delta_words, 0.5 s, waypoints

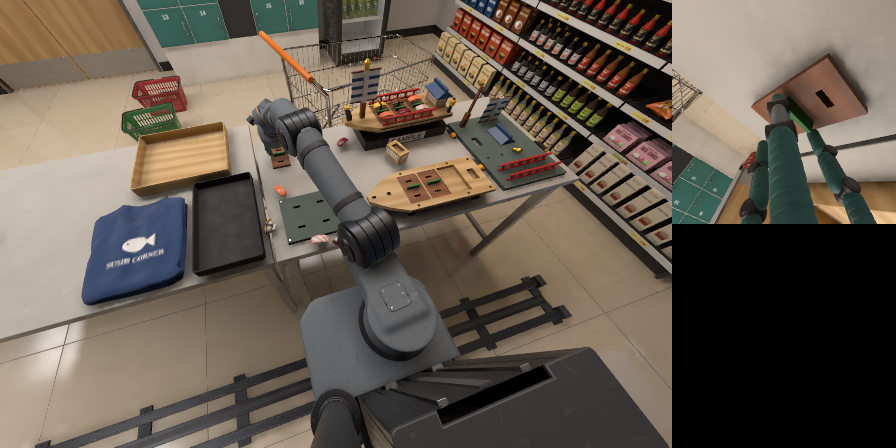R -248 697 812, -14 85 51, 23 53 -82, 58. Base. Camera 727, 0 85 53, 100 0 0

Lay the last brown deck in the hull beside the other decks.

R up 26 close 39 B500500500
